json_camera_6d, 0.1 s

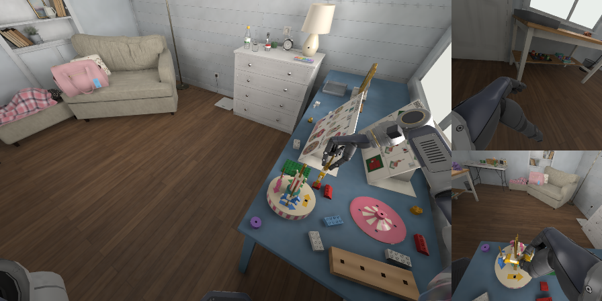R 348 46 603, -37 84 39, -65 -53 54, 2, tips 15 32 124, 16 54 126, 6 45 63, -10 42 56, -22 42 51. L -437 626 564, -64 17 75, 54 -60 60, 96, tips 15 12 123, 21 -106 124, 4 -106 125, -13 -107 122, -28 -104 102. Base. Head 3 45. Camera 1470, 0 -71 -71
{"right": {"position": [0.348, 0.046, 0.603], "rotation": [-0.661, 0.055, -0.748, -0.652, -0.535, 0.537], "gripper": 0.002, "thumb": [0.015, 0.032, 0.124], "index": [0.016, 0.054, 0.126], "middle": [0.006, 0.045, 0.063], "ring": [-0.010, 0.042, 0.056], "little": [-0.022, 0.042, 0.051]}, "left": {"position": [-0.437, 0.626, 0.564], "rotation": [-0.545, -0.784, -0.297, 0.536, -0.598, 0.596], "gripper": 0.096, "thumb": [0.015, 0.012, 0.123], "index": [0.021, -0.106, 0.124], "middle": [0.004, -0.106, 0.125], "ring": [-0.013, -0.107, 0.122], "little": [-0.028, -0.104, 0.102]}, "base": [0.000, 0.000, 0.000], "head": [0.054, 0.785]}

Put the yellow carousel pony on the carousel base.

{"right": {"position": [0.345, 0.078, 0.632], "rotation": [-0.607, 0.105, -0.788, -0.721, -0.490, 0.490], "gripper": 0.000, "thumb": [0.016, 0.045, 0.120], "index": [0.019, 0.041, 0.121], "middle": [0.006, 0.044, 0.063], "ring": [-0.011, 0.042, 0.057], "little": [-0.021, 0.041, 0.052]}, "left": {"position": [-0.437, 0.626, 0.564], "rotation": [-0.546, -0.784, -0.297, 0.535, -0.599, 0.596], "gripper": 0.096, "thumb": [0.015, 0.012, 0.123], "index": [0.021, -0.106, 0.124], "middle": [0.004, -0.106, 0.125], "ring": [-0.013, -0.107, 0.122], "little": [-0.028, -0.104, 0.102]}, "base": [0.000, 0.000, 0.000], "head": [0.054, 0.785]}
